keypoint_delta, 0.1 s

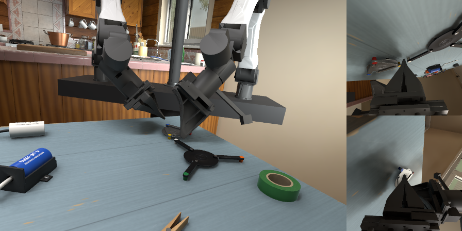R -13 161 563, 74 66 -11, 67 -74 8, 0. L 47 176 479, -60 76 -25, 14 -21 -97, 0. Camera 196, 3 27 96, 99 -11 0

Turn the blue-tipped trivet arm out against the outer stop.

R500500500500500500500500500 L499502499500498499500499499
